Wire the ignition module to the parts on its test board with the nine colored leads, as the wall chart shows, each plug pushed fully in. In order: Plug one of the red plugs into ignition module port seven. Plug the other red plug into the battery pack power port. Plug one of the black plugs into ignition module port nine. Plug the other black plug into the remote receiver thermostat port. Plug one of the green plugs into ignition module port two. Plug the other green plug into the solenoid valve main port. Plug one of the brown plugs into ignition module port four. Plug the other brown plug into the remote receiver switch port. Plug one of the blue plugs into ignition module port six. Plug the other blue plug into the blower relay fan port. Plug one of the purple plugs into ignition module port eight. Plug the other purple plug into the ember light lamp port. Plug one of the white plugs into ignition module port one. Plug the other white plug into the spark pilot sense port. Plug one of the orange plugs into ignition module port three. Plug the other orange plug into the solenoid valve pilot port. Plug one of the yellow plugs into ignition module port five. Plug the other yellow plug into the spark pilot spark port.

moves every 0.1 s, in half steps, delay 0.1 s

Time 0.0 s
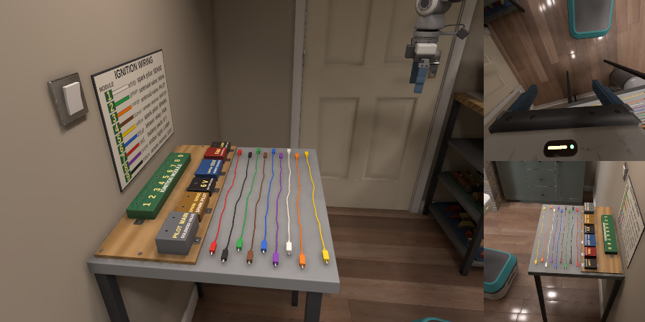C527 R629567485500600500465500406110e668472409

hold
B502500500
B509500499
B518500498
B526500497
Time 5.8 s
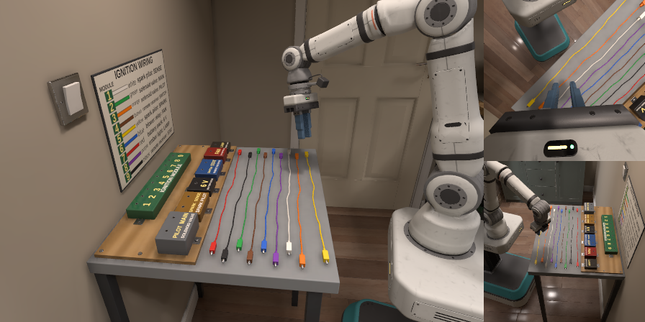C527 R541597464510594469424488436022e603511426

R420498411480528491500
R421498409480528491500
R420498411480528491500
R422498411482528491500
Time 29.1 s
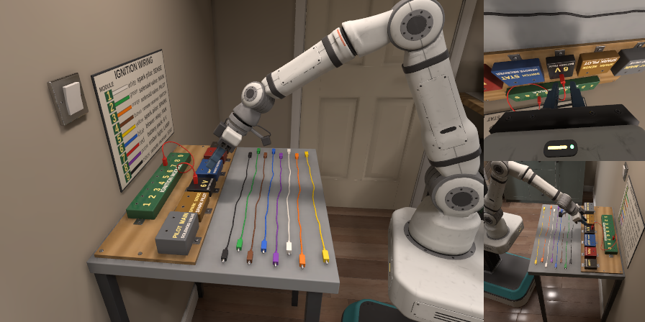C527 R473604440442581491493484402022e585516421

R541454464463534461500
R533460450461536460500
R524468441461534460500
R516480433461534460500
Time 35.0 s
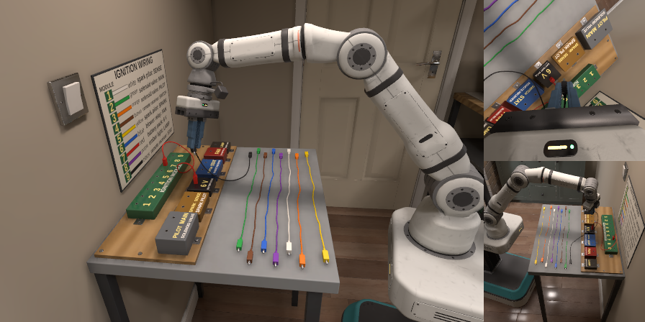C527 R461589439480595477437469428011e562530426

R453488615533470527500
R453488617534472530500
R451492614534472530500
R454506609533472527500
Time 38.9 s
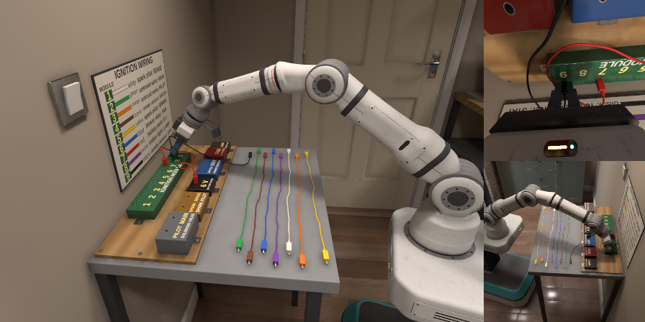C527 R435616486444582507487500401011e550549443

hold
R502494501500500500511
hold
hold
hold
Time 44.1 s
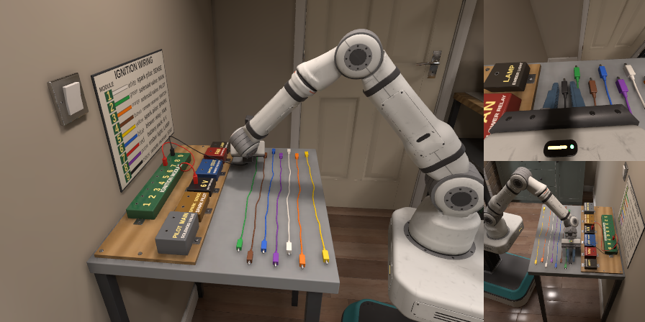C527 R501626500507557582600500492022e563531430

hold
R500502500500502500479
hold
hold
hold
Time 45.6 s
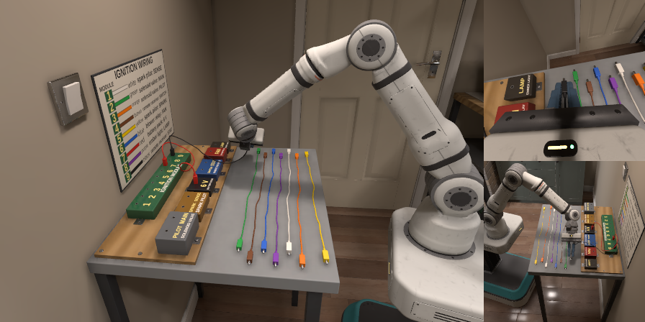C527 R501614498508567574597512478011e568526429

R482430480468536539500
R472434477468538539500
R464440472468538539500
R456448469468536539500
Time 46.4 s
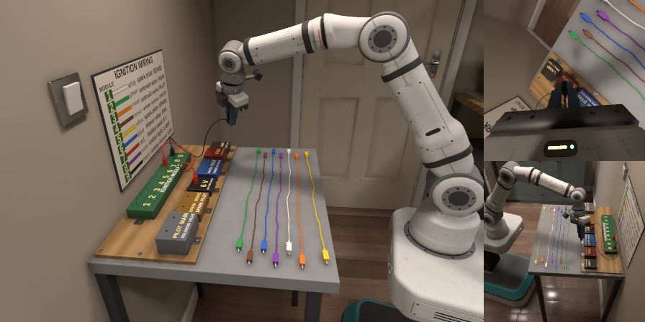C527 R484590486489594533552534421011e575523430

R434478465468536539500
R434482465468536539500
R438494465468536539500
R445510465468536539500
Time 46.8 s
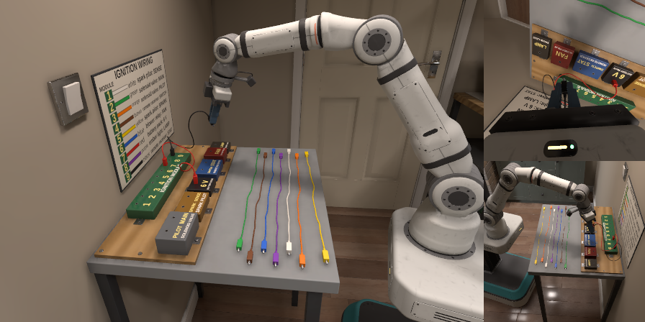C527 R469586479468593516518523404011e573524432

R460534470471532538500
R479558477475528533500
R499574487483522524500
R511580493490514516500
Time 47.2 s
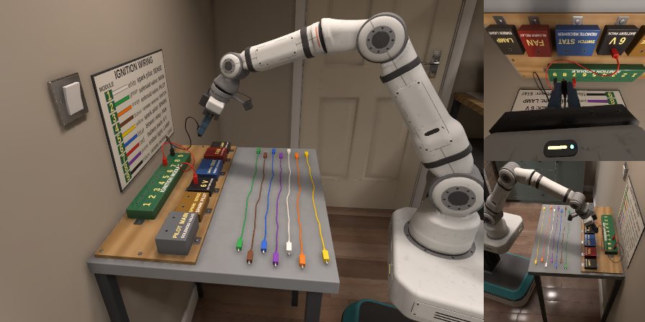C527 R462595473447585508491504400011e575523431

R514572497495506507500
R513558499
R509538499
R504522500500500500500
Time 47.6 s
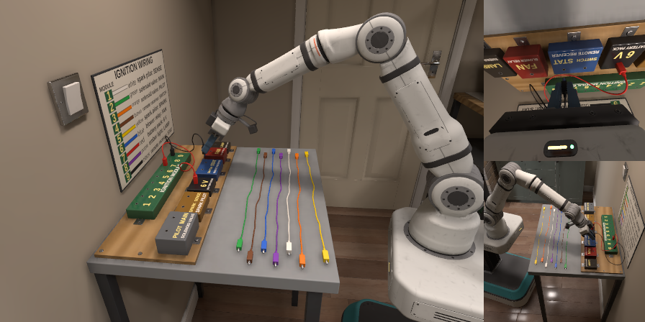C527 R465609472444582508487500401011e575523432

R503512499
hold
hold
hold
hold
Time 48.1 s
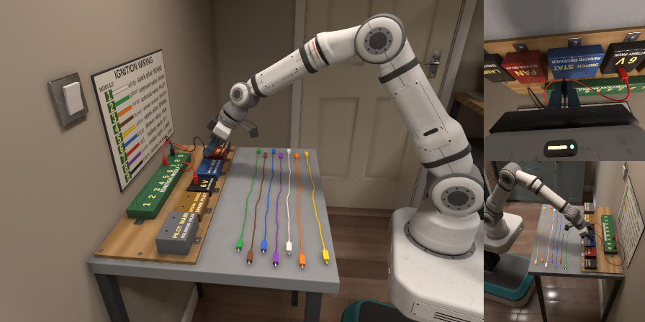C527 R465611472444582508487500401011e574524432

R501506498
R503512499
R501512498
R500510500
R500510500
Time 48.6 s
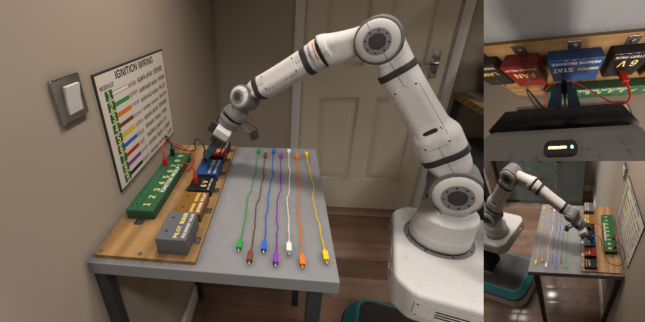C527 R465613472444582508486500401011e574524432

R502512501499500497500
R502518501
R502526501498500495500
R502532501498500493500
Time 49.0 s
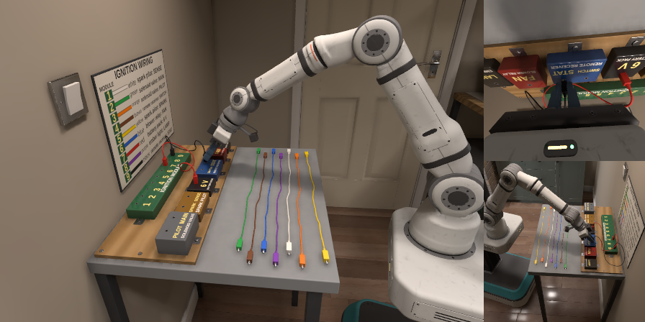C527 R465615472443582507487500401011e573525433

R500536500499500491500
R500546500498500489500
R500556500
R500558500
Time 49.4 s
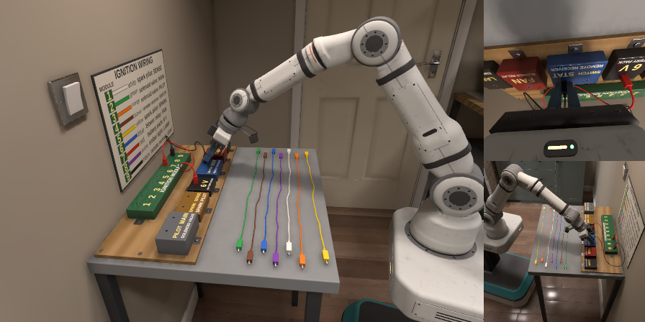C527 R465616472444583507487500401011e571525433

R500554500
R500530500499500491500
R503506499501500498500
R503500499
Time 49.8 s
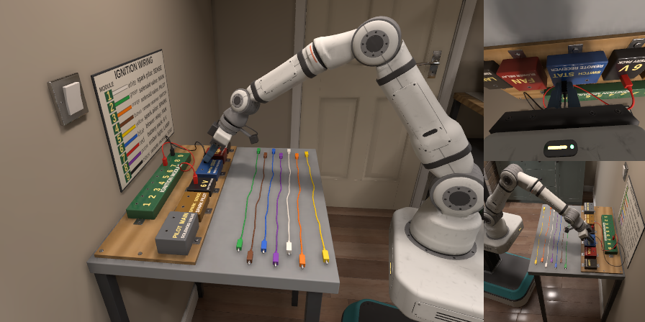C527 R465616472443582507487500401011e572525433

hold
hold
R502510501499500497500
R502520501498500495500
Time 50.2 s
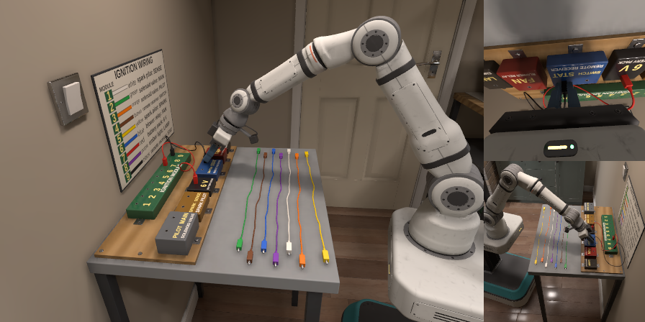C527 R465616472443582508487500401011e573525433

R500530500498500493500
R500542500498500489500
R500552500497500486500
R500562500497500486500
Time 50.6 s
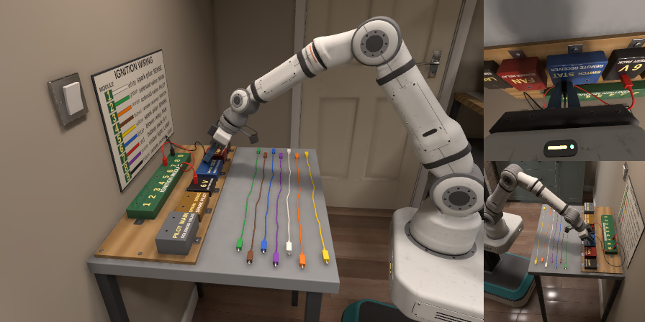C527 R465616472444582507486500401011e572525433

R500564500
R500558500
R500532500499500491500
R503506499501500498500
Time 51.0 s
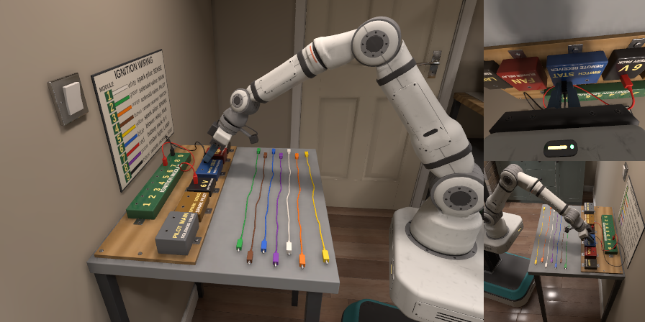C527 R465616472444582508486500401011e571526433

R503500499
hold
R503498499500500500500
hold
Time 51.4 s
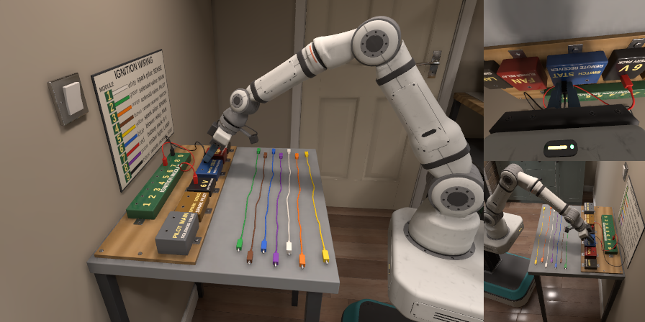C527 R465616472444582508486500401011e573525433

hold
R503498499498498499511
hold
hold
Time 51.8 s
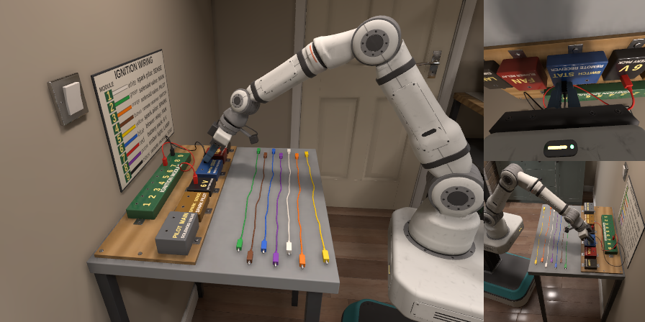C527 R465616472443582507487500401011e573525433

hold
hold
hold
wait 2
R509488499503500499497
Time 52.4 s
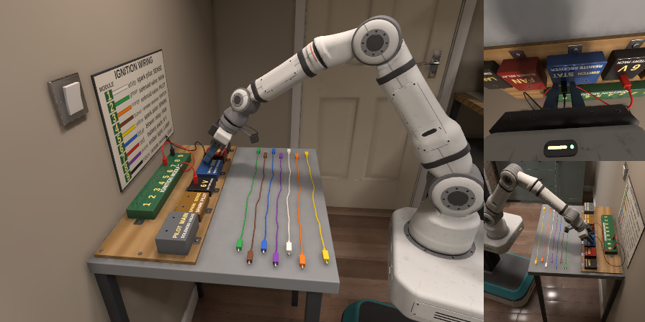C527 R465616472444582507487499401022e573525433

R520472499503498497500
R533452497508490490500
R541442498514482480500
R543440499522474470500
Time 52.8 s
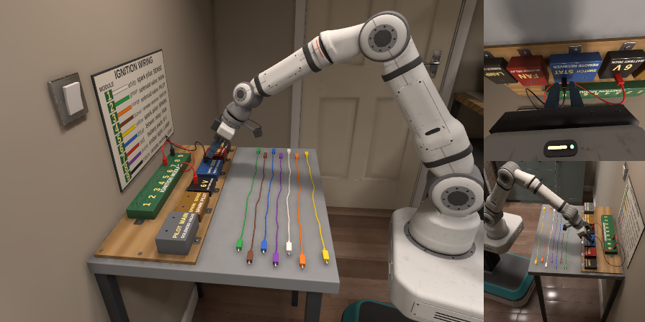C527 R469610471446584508490503401019e577522431

R544444503529468462500
R545450510533464457500
R546454513533462457500
R548464520533462457500
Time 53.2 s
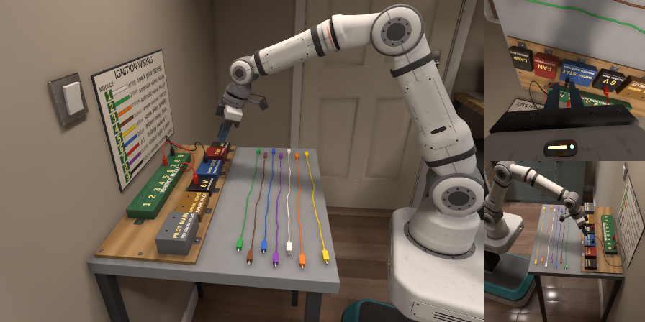C527 R479598472467593516517522404019e580519428

R550474527531462456500
R550488531531462456500
R549502535532462459500
R544516536532462459500
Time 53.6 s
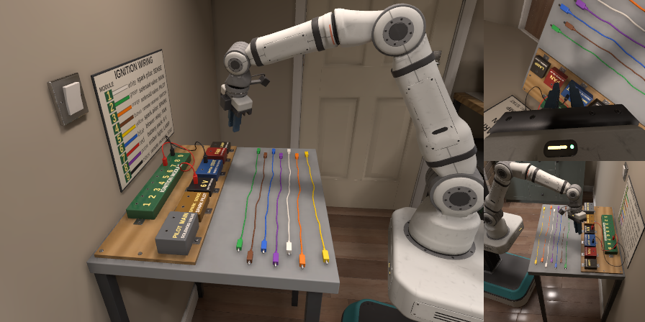C527 R490592478491594533552533421019e580519426

R539526534533464457500
R536536530533464457500
R533540527532464459500
R531542526532464459500
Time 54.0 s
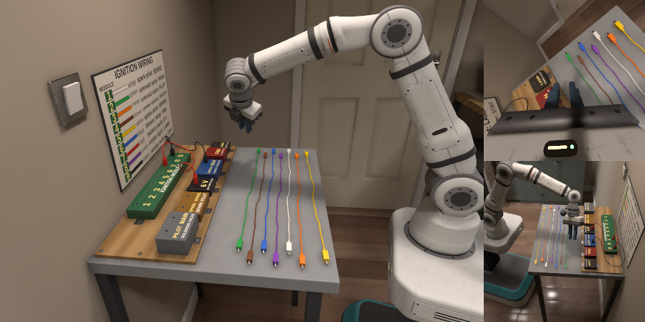C527 R499597485507583555581527448019e578520425

R527546525532464459500
R522550527529466462500
R519550528524472469500
R517550530516482480500
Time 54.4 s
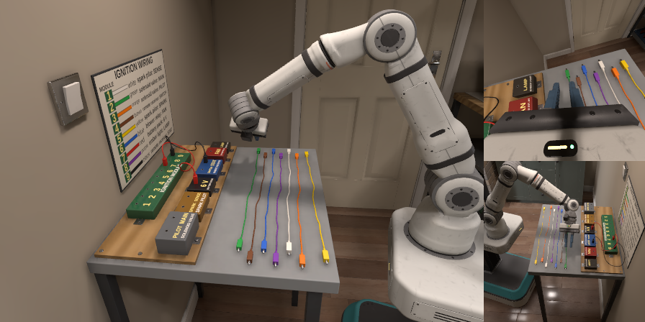C527 R505607491512565575597509477019e574522424

R513546528508490490500
R509534522504496495500
R505522515
R504510508
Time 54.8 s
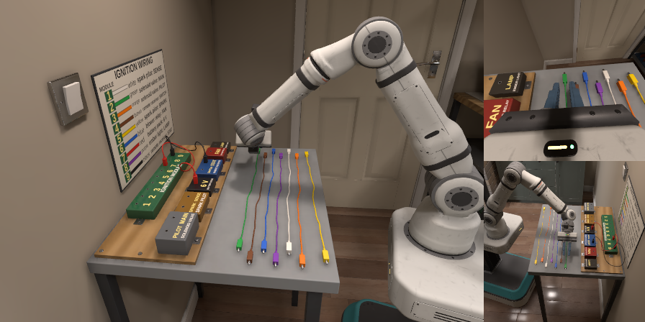C527 R507617497511557581599500487019e570525427

R501504503
R500500500
hold
hold
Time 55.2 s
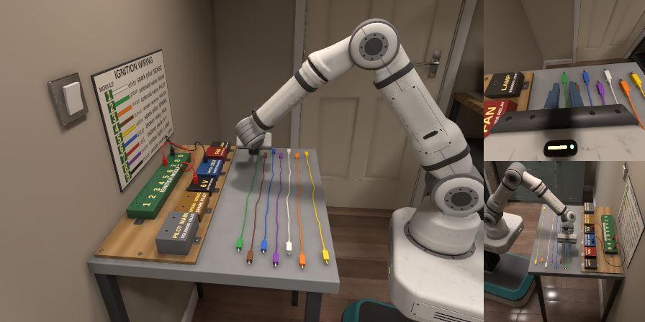C527 R508618498511557581599500486019e569526427

hold
R501502509
R502506518
R504512529
R504516536
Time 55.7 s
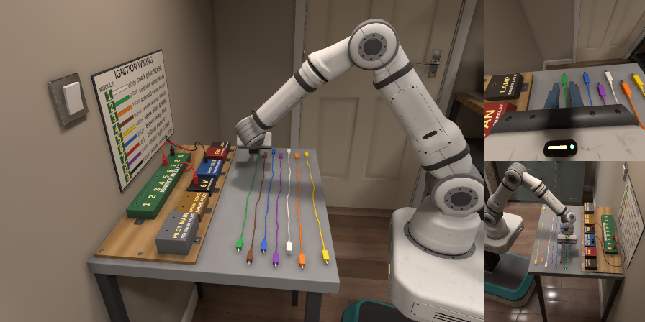C527 R508619500511557581599500486019e569526428

R504520536
R504522529
R502522518
R502520507
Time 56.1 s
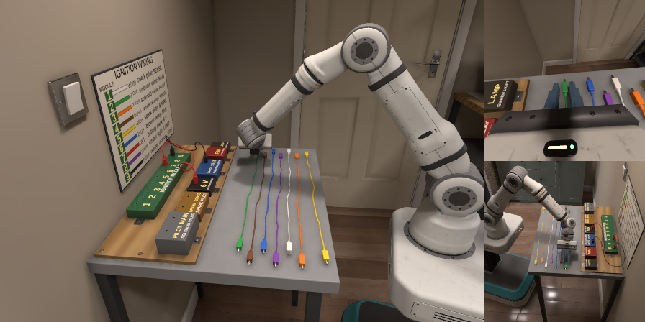C527 R509623507511557581599500486019e567529433

R501516503
R502510501
R500504500
R500504500
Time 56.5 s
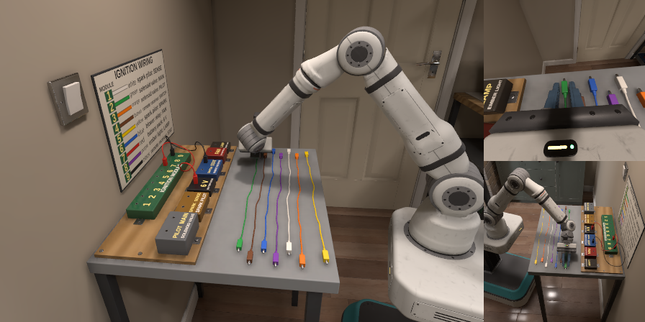C527 R509626508511557581599500486019e565530434

R500504500498500499500
R500504500498500499482
hold
hold
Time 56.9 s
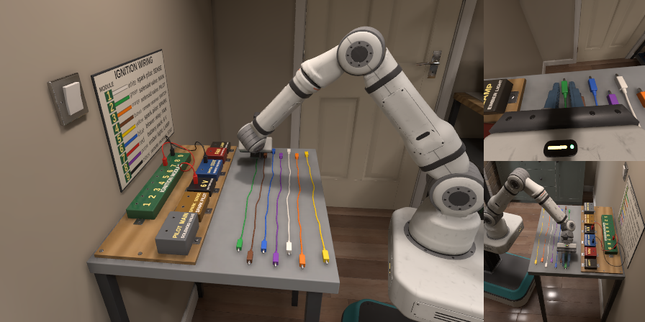C527 R509626508511557581599500486017e565530434

hold
hold
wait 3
R503488497497502501500
R502468494494506504500
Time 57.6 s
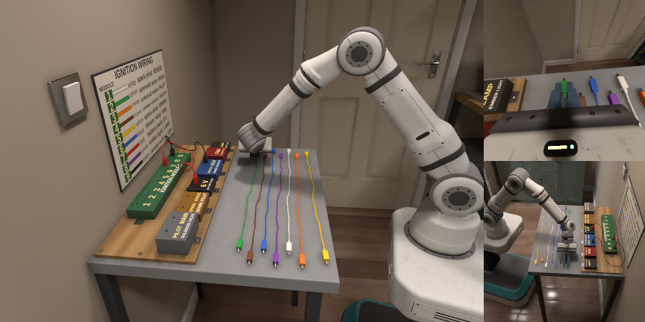C527 R509626508511557581599500487011e565530434

R498434489491512512500
R494412481487518519500
R486404469480522525500
R475408459476526530500
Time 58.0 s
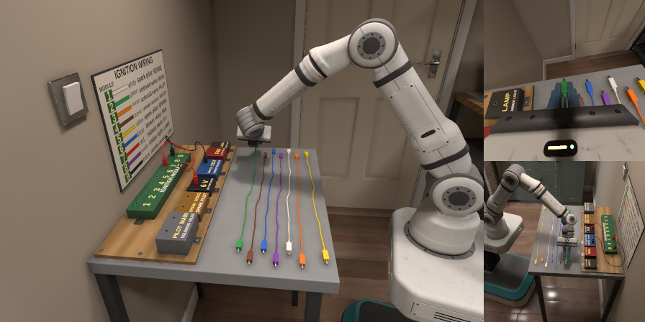C527 R508614506512563576597508478011e572525431

R457420444476528531500
R443436430475528533500
R431456421475530533500
R424472417475530533500
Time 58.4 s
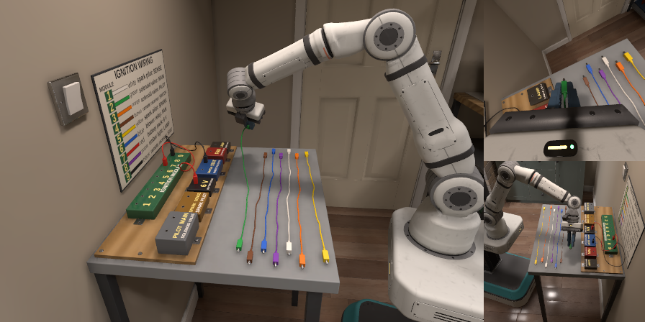C527 R499596494510579561587523456011e576521427

R419482413472530535500
R419486413472530535500
R419488413474530535500
R418488410474530535500
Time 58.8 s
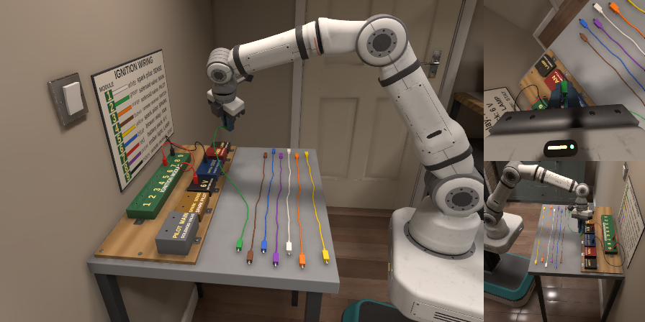C527 R482591475500590543566532432011e570524424

R416488409474530535500
R415488411472532535500
R415488411472532535500
R418488410474530535500
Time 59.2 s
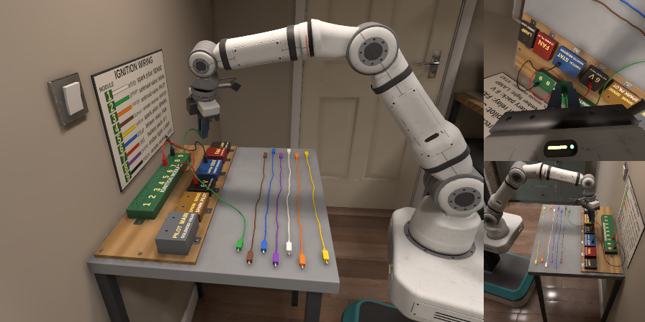C527 R464588455484595526539531413011e564528421

R417488412474530535500
R417494412474530535500
R421510420474530535500
R431528428476530536500
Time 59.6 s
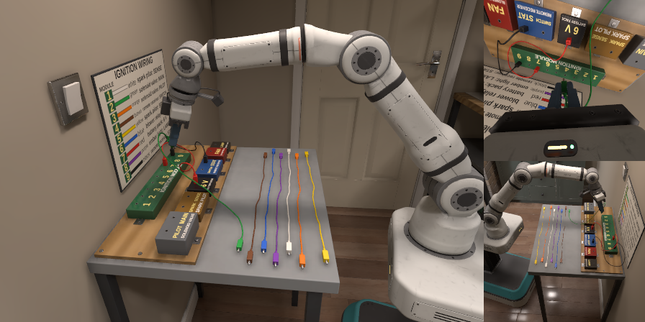C527 R446586435464592513512519402011e559531417

R447556448478526530500
R465578468483520524500
R476584489490514516500
R484574498495506509500
